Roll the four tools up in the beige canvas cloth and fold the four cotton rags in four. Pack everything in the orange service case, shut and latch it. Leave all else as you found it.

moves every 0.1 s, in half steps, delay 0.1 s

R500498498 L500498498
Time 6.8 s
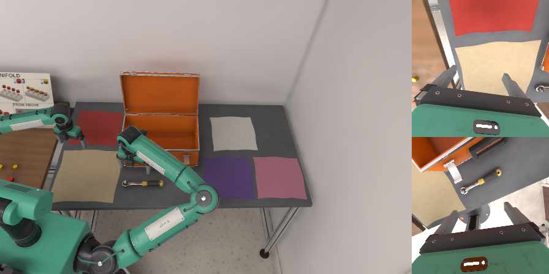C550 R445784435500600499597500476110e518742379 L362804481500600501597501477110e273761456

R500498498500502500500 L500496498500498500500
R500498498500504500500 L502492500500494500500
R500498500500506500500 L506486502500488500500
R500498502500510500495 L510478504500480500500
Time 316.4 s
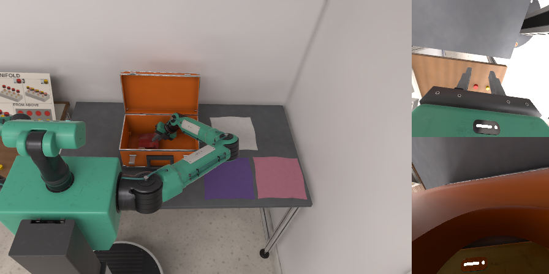C550 R455828510437578499578563501004e542748442 L339787448500600500501500400042e253719415

R510496498
R506494498500500500518
R502492498e498494504
R502492498e498494504
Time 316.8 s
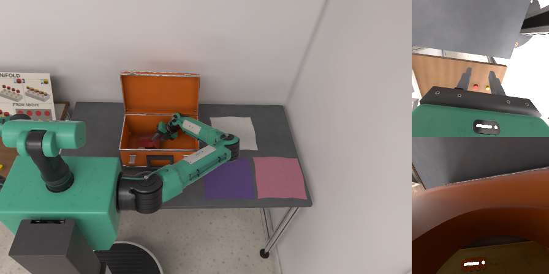C550 R457827510437578499578563501024e542748441 L339787448500600500501500400042e253719415

R506490498e502498498
R510490498e504496496
R510490498
R508490498500500500503
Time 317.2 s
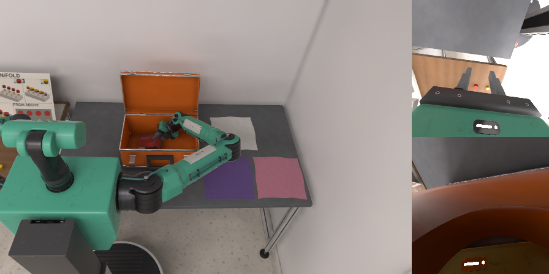C550 R458826510437578499578563500024e543746441 L339787448500600500501500400042e253720415

R510488498
R514484498500500498500
R520480498500500496497
R524478497500500494500
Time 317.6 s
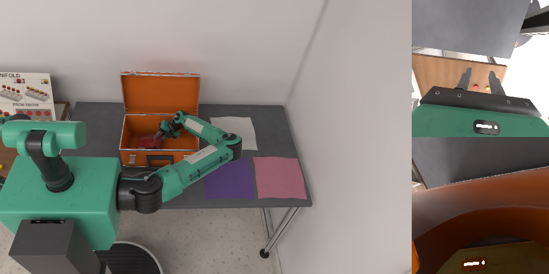C550 R461823510438578499578562500027e544745439 L339787448500600500501500400042e253720415

R522474497500500490500
R518468498500500486504
R516462498500500482500
R512456496501500478500
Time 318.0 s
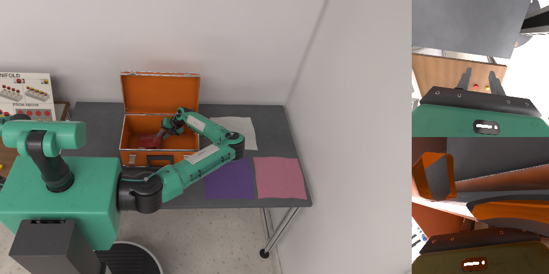C550 R466818510444583499583556501028e546740438 L339787448500600500501500400042e253720415

R506450494501500472503e490450516 Le500500502
R500446494501500470506e485446522
R492444494501500470500e479448524
R486442492501500470504
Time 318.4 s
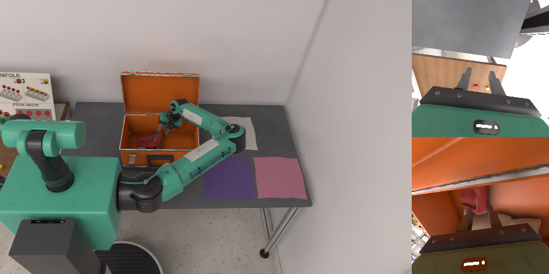C550 R467807509461592500592539501034e545730440 L339787448500600500501500400042e253719415

R480440490499500470500
R478440489499500472503
R480446492501500476500
R484456492500500480500
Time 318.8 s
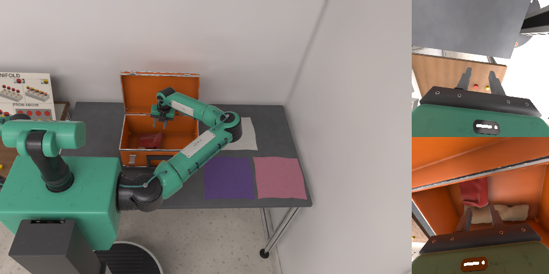C550 R463795508483598500598517501041e539719446 L339787448500600500501500400042e253720415

R490470494500500486500
R494480496500500492500
hold
hold
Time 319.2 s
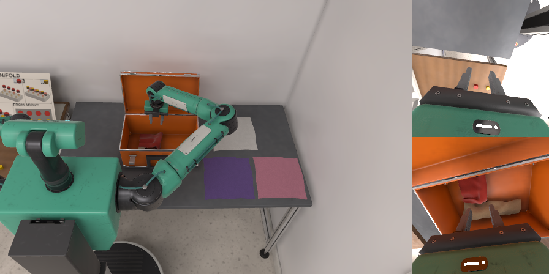C550 R461788507494600500600506501041e535713449 L339787448500600500501500400042e253720415

hold
hold
R496498496498502500500 L504498500500498500500
R490498496496506500500 L512498504500496502500
R482498498496514500500e480492516 L520498510500492504500
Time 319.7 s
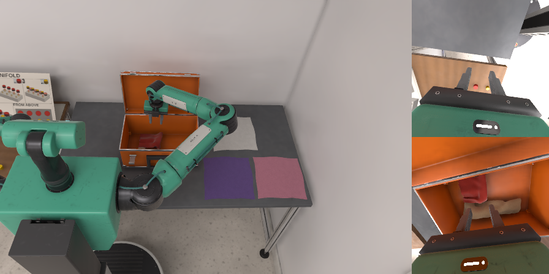C550 R460787507494600500600506500041e535713449 L339787448500600500501500400042e253719415

R474498497494520502500 L530498517498488506500
R468496497492524504500 L539496523498484508500e548478573
R462494497490528504500 L549496529498482508500e560474581
R462496495490530504500 L553496531496480510500
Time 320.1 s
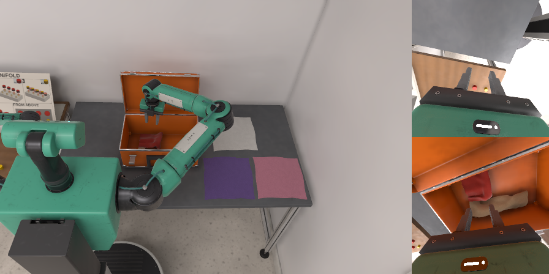C550 R455787507493600496599506485041e530712452 L345787452495600498510499401042e260716427

R460496495490532504500 L555496531496478510500
R460496495490532504500 L557496531498478510500
R458494495490530504500 L555496533498480510500
R458494497490530504500 L555496533498480510500
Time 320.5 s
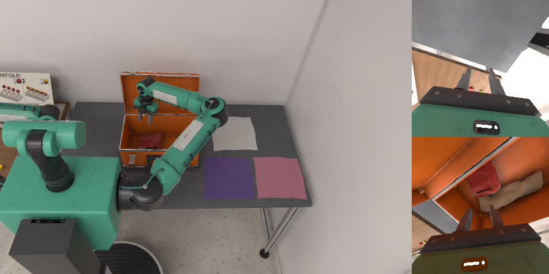C550 R446786506489599490592506462041e525712457 L357786460488599494526498404042e275712444

R458494497490530504500 L557496531496478512500
R460496495490530504500 L557494531496478512500e579488552
R460496497490530504500 L557494533498478510500e575488544
R458494497490530504500 L553494531498480510500
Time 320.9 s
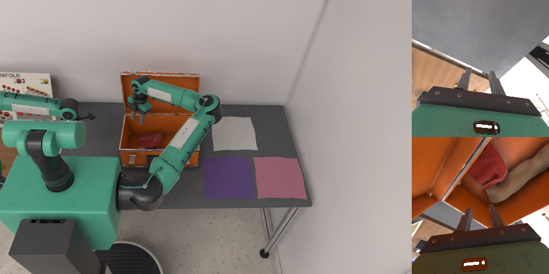C550 R437786506484597485581504441041e520712460 L370786467481597489542498409042e292710457

R458494495490530504500 L549496527498482510500
R464496497492528504500e478498511 L541498523498484506500
R470496497494522504500 L532496517498488504500
R478496497496514502500 L520496510500492504500
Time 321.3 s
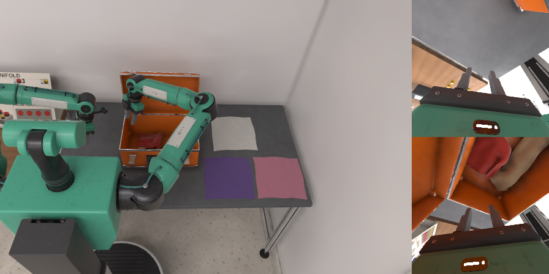C550 R428785506477596482565501424041e515712463 L381785474476596483555499416042e306709464

R488496496498508502500 L512498506502494502500
R494498496
R498498498500502500500 L500498498500500500500
hold
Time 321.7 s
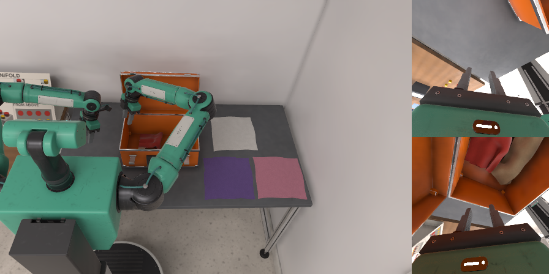C550 R425785506475595482559500419041e514712463 L385785476475595482559500419042e310709466

hold
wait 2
L498500498
L496500498
hold
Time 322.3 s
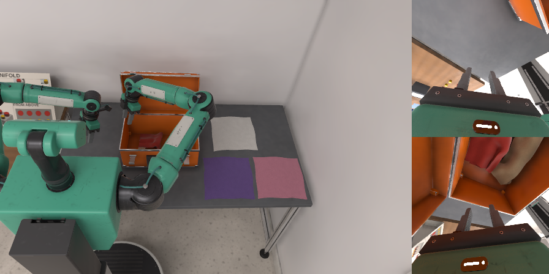C550 R425785506475595482559500419041e514712463 L384785476475595482559500419042e310709466

hold
hold
B500497497
B502490488
B503480475
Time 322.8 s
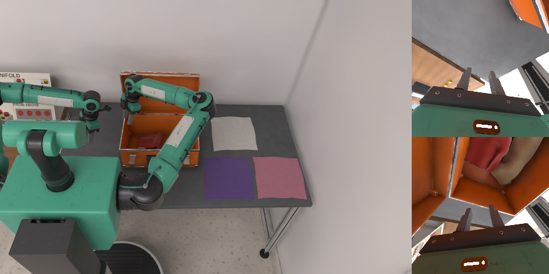C550 R426785506475595482558500419041e514712463 L385785476475595482558500419042e310709466

B504469462
B505459452
B506450442
B506444434
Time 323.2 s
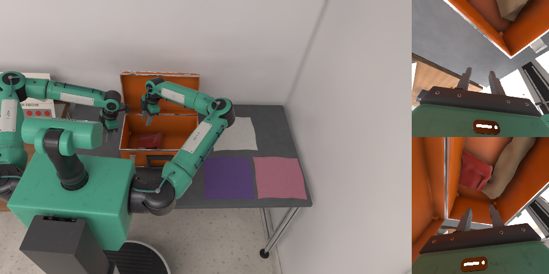C550 R454785505473595485549500413041e538712452 L410785480474595485549500413042e336710478

B506441429
B506439427
B506439426
B506440428
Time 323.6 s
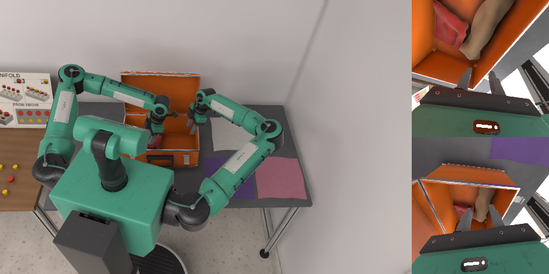C550 R511785493470595491530500404041e581712424 L462785478471595491530500405042e388709492

B505444432
B505450440
B505458449
B504467460
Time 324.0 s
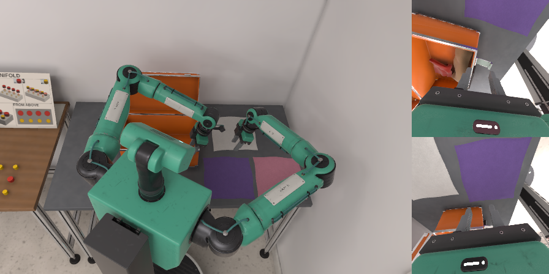C550 R562785470469595497509500400041e616712388 L512785465469595497509500400042e442709494

B503477472
B502488486
hold
hold
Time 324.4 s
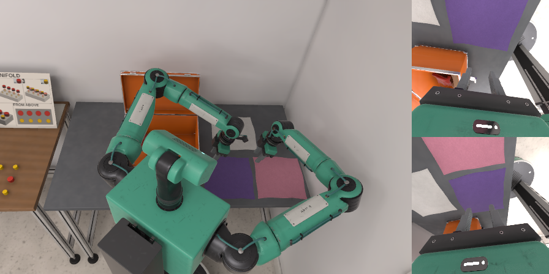C550 R582785457469595500500500400041e629712371 L532785457469595500500500400042e464709492

hold
hold
hold
hold
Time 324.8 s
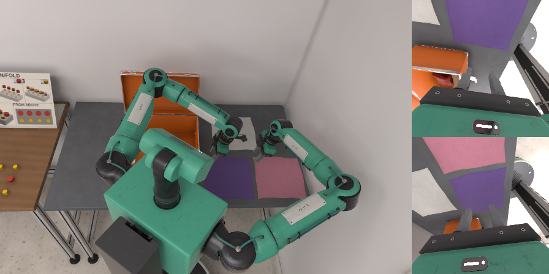C550 R581785458469595500500500400041e629712371 L530785457469595500500500400042e464709492

hold
hold
R496506500 L496506500
R498518498 L498518498
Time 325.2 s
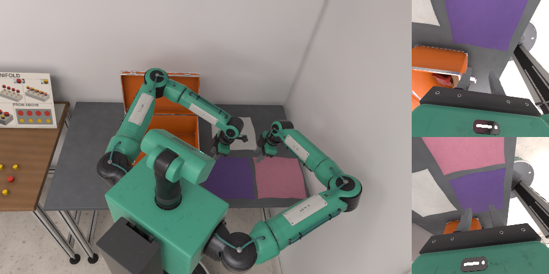C550 R582785457469595500500500400041e629712371 L531785457469595500500500400042e464709492

R500536498 L498536498
R500552500 L498552500
R498568502 L498566500
R496578502 L496574500e512540502
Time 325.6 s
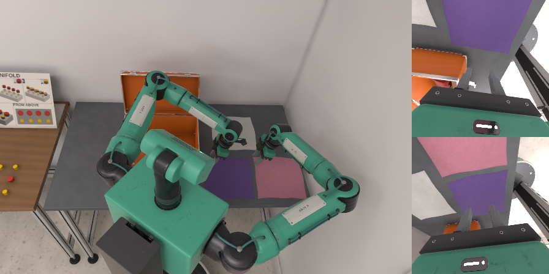C550 R582793458469595500500500400041e629716372 L531793457469595500500500400042e465714493

R496582500 L496578500e514542500
R498582500 L496580500e512546500
R498580502e490540520 L496580498e516552498
R498578502 L496578498e514550498
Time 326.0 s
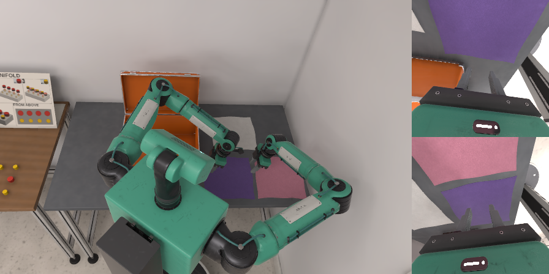C550 R581811458469595500500500400041e628726376 L530810458469595500500500400042e468724493

R498570502e492522512 L496570500e512542496
R498560500e490542516 L496556500
R498544500 L498540498
R498530498 L498526498
